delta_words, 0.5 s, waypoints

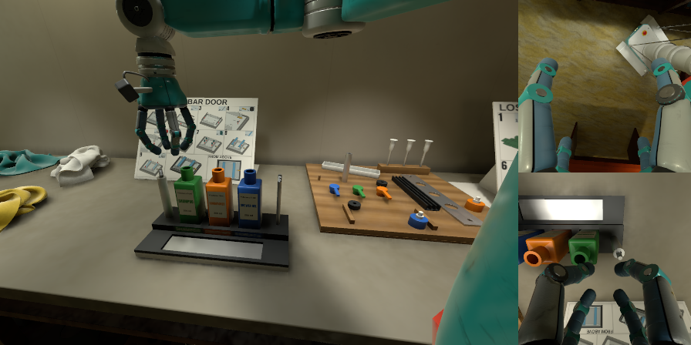R -178 113 397, -1 100 0, -62 -1 79, 36, tips 0 -25 123, 24 0 123, 0 24 123, -24 0 123. L -403 -118 -118, 0 100 0, 70 0 71, 126, tips 0 73 123, 73 0 123, 0 -73 123, -73 0 123. Base. Head -46 23. Camera 1106, 0 39 92, 100 0 0

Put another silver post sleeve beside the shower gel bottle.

R right 143 up 19 away 63 tipaway 0 open 1t500500500i500500500m500501500r500500500 L right 1 B500500500 E501500
